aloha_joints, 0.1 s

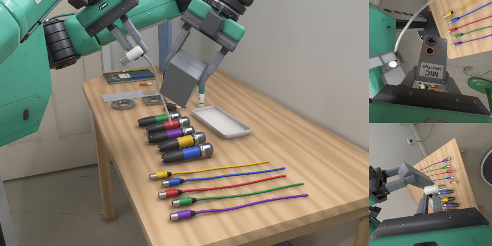R joints 101 3 -65 109 -101 97 -23, 443 148 380, 41 35 -84, -68 -49 -54, 12. L joints 115 39 -98 86 -39 98 159, 550 160 353, -40 -36 -84, 85 20 -49, 64. Torso joints 576. Camera 893 -409 535, -48 78 -40, 85 52 0
[2.006, 0.684, -1.717, 1.502, -0.675, 1.706, 2.778, 0.58, 1.768, 0.057, -1.129, 1.896, -1.770, 1.694, -0.400, 0.11, 0.576]

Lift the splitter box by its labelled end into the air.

[2.006, 0.685, -1.713, 1.503, -0.669, 1.699, 2.782, 0.49, 1.780, 0.014, -1.168, 1.846, -1.801, 1.661, -0.551, 0.00, 0.576]
